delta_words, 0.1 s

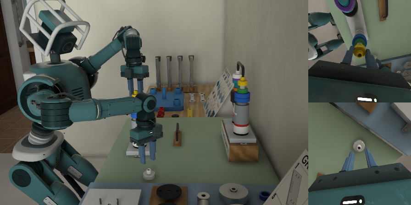R -47 520 1017, -1 100 1, -78 0 -63, 33. L -90 345 1249, 0 100 0, 82 0 -58, 35. Base. Camera 596, -1 29 96, 100 5 0

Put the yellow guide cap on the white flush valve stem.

R right 0 L down 9 tipaway 0 close 8 B500500500
